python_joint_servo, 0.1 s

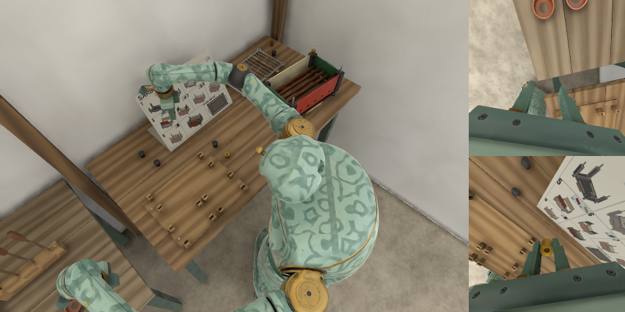R joints 113 53 -90 73 139 -126 51, 572 -400 1031, 0 0 -100, 24 -97 0, 21. L joints 106 32 -87 63 132 -120 -83, 628 255 995, 0 0 -100, 40 -91 0, 44. Torso joints 261. Base. Camera 226 319 1912, 7 -52 -85, -100 -8 -4
right.servo_j([1.966, 0.926, -1.568, 1.274, 2.421, -2.198, 0.884])
right.gripper.move(0.021)
left.servo_j([1.856, 0.551, -1.516, 1.104, 2.310, -2.095, -1.453])
left.gripper.move(0.044)
torso.move(0.261)
base.move(0.000, 0.000, 0.000)

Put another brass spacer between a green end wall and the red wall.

right.servo_j([1.967, 0.930, -1.567, 1.278, 2.421, -2.198, 0.885])
right.gripper.move(0.011)
left.servo_j([1.857, 0.553, -1.517, 1.111, 2.310, -2.095, -1.449])
base.move(-0.032, -0.024, -0.088)
